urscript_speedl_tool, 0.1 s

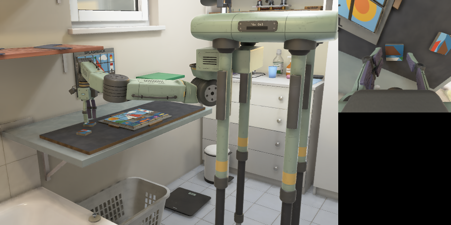R -388 433 1530, 0 100 0, -17 0 -99, 59. Base. Camera 490, 0 26 96, 100 2 0

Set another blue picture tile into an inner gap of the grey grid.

speedl(in_tool([-0.001, 0.000, 0.035, 0.00, 0.00, 0.00]), a=5)
rq_move(131)
set_base([0.000, 0.000, 0.00])
